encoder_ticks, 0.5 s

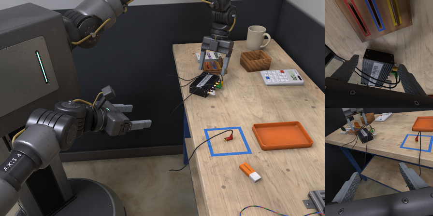R joints 79 4 -90 122 -30 -39 -82, 353 211 96, 15 89 -43, 99 -17 0, 83. L joints -3 112 -24 90 -58 42 13, 332 640 51, 5 -33 -94, 99 16 0, 83. Torso joints 610. Camera 835 -200 602, -54 58 -61, 75 66 -3
2946,2088,1020,3437,1711,1603,1115,83,2011,3326,1777,3071,1386,2522,2194,83,610

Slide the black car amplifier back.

2946,2088,1020,3436,1711,1604,1115,83,2094,3428,1719,3065,1330,2630,2139,83,610
